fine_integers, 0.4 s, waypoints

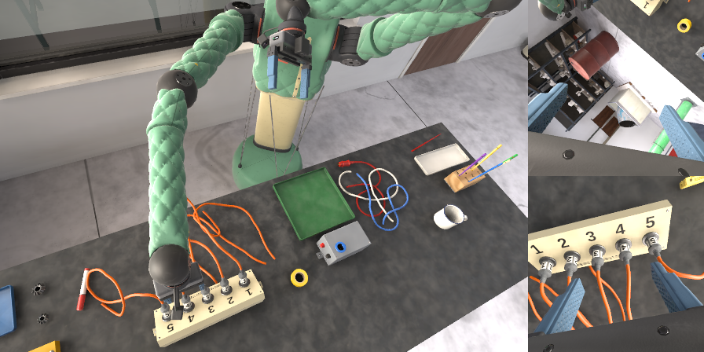R 1115 -156 1106, 11 8 -99, 57 -82 0, 79. L 654 3 1474, 82 17 -55, -49 70 -52, 110. Camera 1223 -14 1986, -51 0 -86, -18 98 11
111486,-15641,110640,-29563,-9189,-1967,7944,65436,338,147405,-9173,19579,-2743,10960

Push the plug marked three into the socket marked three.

done
